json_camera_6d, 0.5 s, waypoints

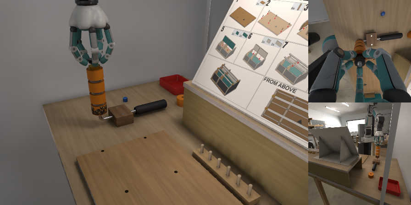R -176 -127 754, 0 89 45, 83 25 -50, 36, tips 0 -26 146, 25 -8 147, 15 21 146, -15 21 146, -25 -8 147. Base. Camera 455, 0 -89 -45
{"arm": {"position": [-0.176, -0.127, 0.754], "rotation": [0.555, -0.379, 0.740, 0.832, 0.249, -0.497], "gripper": 0.036, "thumb": [0.000, -0.026, 0.146], "index": [0.025, -0.008, 0.147], "middle": [0.015, 0.021, 0.146], "ring": [-0.015, 0.021, 0.146], "little": [-0.025, -0.008, 0.147]}, "base": [0.000, 0.000, 0.000]}

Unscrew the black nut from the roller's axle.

{"arm": {"position": [-0.176, -0.127, 0.754], "rotation": [0.999, 0.018, -0.038, -0.043, 0.452, -0.891], "gripper": 0.027, "thumb": [0.000, -0.022, 0.146], "index": [0.020, -0.006, 0.147], "middle": [0.012, 0.017, 0.146], "ring": [-0.013, 0.017, 0.146], "little": [-0.020, -0.006, 0.147]}, "base": [0.000, 0.000, 0.000]}
